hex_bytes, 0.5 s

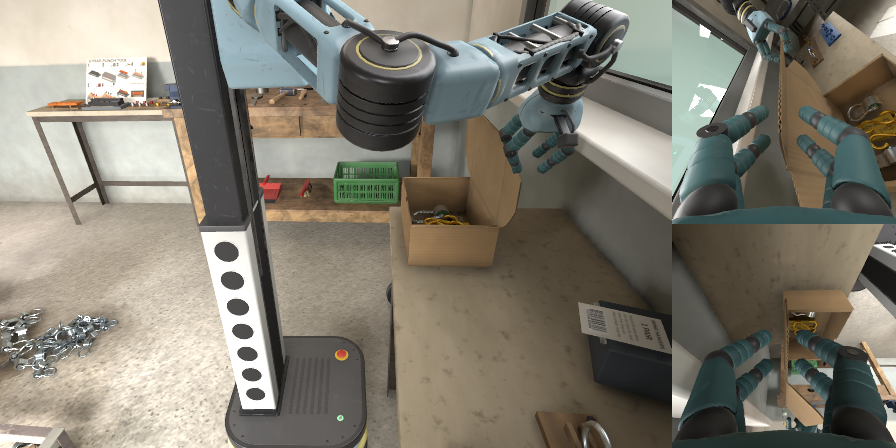R 323 241 640, 4 91 42, -100 0 8, 25, tips 19 -20 131, 19 21 131, -19 20 131, -19 -21 131. L 309 209 961, 25 27 -93, -61 79 6, 30, tips 19 23 131, 19 -24 131, -19 -23 131, -19 23 131. Base. Camera 1327, -2 49 87, 100 4 0

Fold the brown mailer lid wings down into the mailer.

7FF800800800800800C728008008008008008008008008008008008007F88065817CB81D871C948007EA8108008267F98008287FF8007E1801800800800
